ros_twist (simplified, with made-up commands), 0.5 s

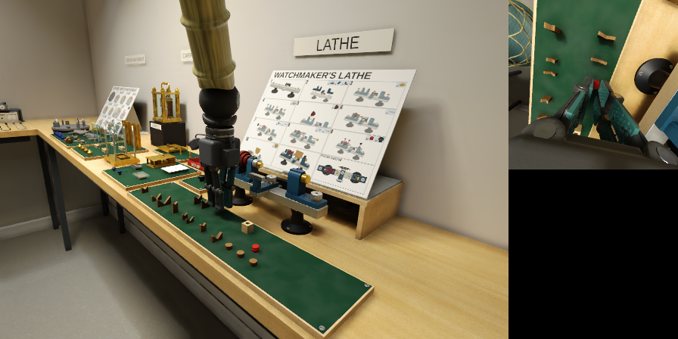R 736 -44 37, 0 0 -100, 100 -8 0, 12. Base. Camera 312 -523 305, 72 63 -29, 67 -74 3

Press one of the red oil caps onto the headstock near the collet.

twist: {linear: {x: 0.076, y: -0.014, z: 0.174}, angular: {x: 0.00, y: 0.00, z: 0.00}}
gripper: {position: 0.000}
cmd_vel: {linear: {x: 0.000, y: 0.000}, angular: {z: 0.000}}
